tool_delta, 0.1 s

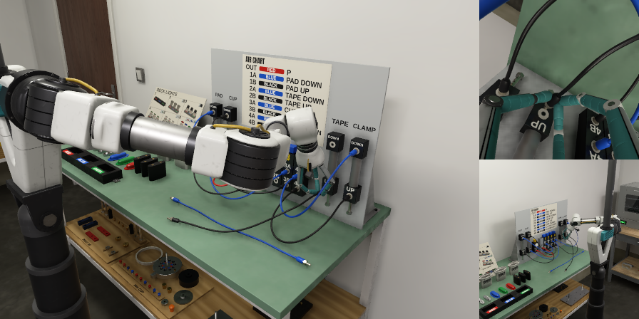R 260 537 1028, 30 89 34, -75 0 66, 7, tips 0 -18 199, 4 4 197, -6 2 198. Base. Camera 668, 1 38 92, 100 -1 0

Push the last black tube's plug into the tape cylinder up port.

R496501502497496494498t501522492i493484494m507486495 B500500500
